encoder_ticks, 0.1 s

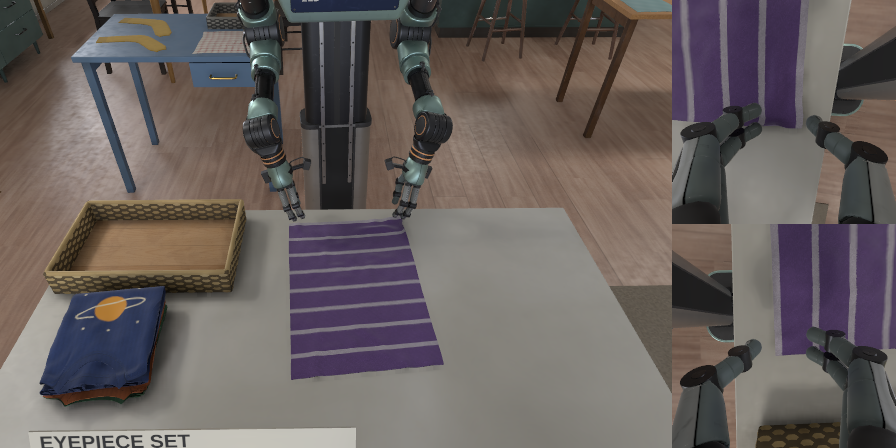R joints -41 -9 111 12 -67 -12, 189 -129 64, 9 30 -95, 100 0 9, 48, tips 0 -33 145, 12 32 147, -12 32 147. L joints -39 -7 110 13 -69 -10, 204 140 63, 8 -30 -95, -100 0 -9, 47, tips 0 33 145, 12 -31 147, -12 -32 147. Torso joints 932. Base. Camera 1181 -115 872, -75 7 -66, 9 100 0
1577,1944,3314,2187,1288,1915,48,0,-33,145,12,32,147,-12,32,147,1610,1971,3303,2198,1267,1938,47,0,33,145,12,-31,147,-12,-32,147,932,0,0,2048

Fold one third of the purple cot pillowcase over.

1578,1944,3311,2188,1290,1915,48,0,-33,146,12,32,147,-12,32,147,1611,1972,3300,2199,1269,1938,47,0,33,146,12,-32,147,-12,-32,147,932,0,0,2048
